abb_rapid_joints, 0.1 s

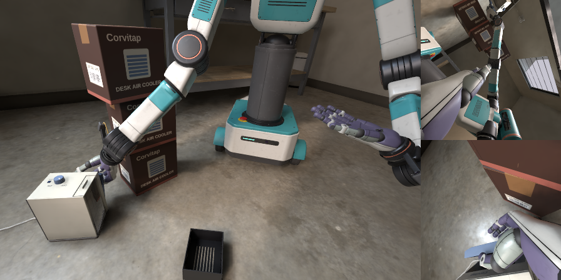R joints 59 2 83 32 78 33 33, 503 -553 130, 44 -79 -43, -69 1 -72, 47, tips 15 17 122, 21 79 123, 4 79 123, -12 79 119, -28 81 107. L joints 25 31 -20 69 151 -111 77, 420 187 456, 4 -35 93, 33 89 32, 27, tips 56 -104 74, 27 -141 92, 5 -150 97, -17 -142 92, -40 -121 80. Torso joints 9. Camera 919 -44 575, -85 -19 -49, -24 97 5
T_ROB_R: MoveAbsJ [59.5,2.2,83.0,32.3,78.5,33.1,32.9], vmax, fine, tool0;
T_ROB_R: g_MoveTo 46.8;
T_ROB_R: Set_thumb [15.2,16.9,122.1];
T_ROB_R: Set_index [21.1,78.7,122.9];
T_ROB_R: Set_middle [3.8,78.6,122.8];
T_ROB_R: Set_ring [-12.4,79.4,119.5];
T_ROB_R: Set_little [-27.6,80.8,106.6];
T_ROB_L: MoveAbsJ [25.3,30.9,-20.1,69.1,150.6,-110.5,76.8], vmax, fine, tool0;
T_ROB_L: g_MoveTo 26.6;
T_ROB_L: Set_thumb [55.7,-103.6,74.4];
T_ROB_L: Set_index [26.9,-140.6,91.6];
T_ROB_L: Set_middle [4.9,-149.7,97.2];
T_ROB_L: Set_ring [-17.2,-141.7,92.3];
T_ROB_L: Set_little [-40.0,-121.0,80.2];
Set_torso [8.7];

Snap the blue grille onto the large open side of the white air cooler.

T_ROB_R: MoveAbsJ [59.8,2.1,83.7,32.9,79.4,32.4,33.2], vmax, fine, tool0;
T_ROB_R: g_MoveTo 60.3;
T_ROB_R: Set_thumb [15.1,8.2,122.1];
T_ROB_R: Set_index [21.1,86.3,122.9];
T_ROB_R: Set_middle [3.8,86.8,122.9];
T_ROB_R: Set_ring [-12.4,87.0,119.5];
T_ROB_R: Set_little [-27.5,88.5,104.0];
T_ROB_L: g_MoveTo 26.7;
T_ROB_L: Set_thumb [55.3,-103.7,74.4];
T_ROB_L: Set_index [26.8,-140.6,91.7];
T_ROB_L: Set_middle [4.7,-149.0,97.8];
T_ROB_L: Set_ring [-17.1,-141.6,92.4];
T_ROB_L: Set_little [-40.0,-120.5,79.9];
